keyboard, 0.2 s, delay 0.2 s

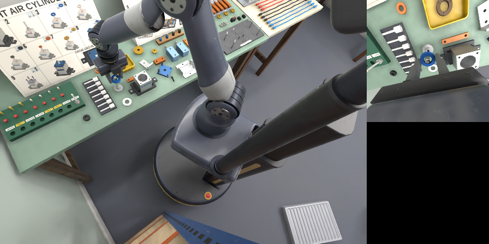R -188 723 494, -1 100 0, 81 1 59, 38. Base. Camera 1608, 12 91 39, 99 -13 0

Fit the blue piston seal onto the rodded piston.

> a1 f15 x10
